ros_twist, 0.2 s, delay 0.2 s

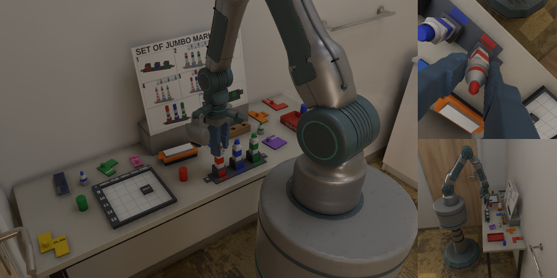R 413 -30 109, -2 1 -100, -21 98 1, 27. Base. Camera -233 610 784, 60 -56 -57, -70 -72 -2

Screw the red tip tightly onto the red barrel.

twist: {linear: {x: 0.024, y: -0.010, z: -0.006}, angular: {x: -0.02, y: -0.02, z: -2.07}}
gripper: {position: 0.021}
cmd_vel: {linear: {x: 0.000, y: 0.000}, angular: {z: 0.00}}
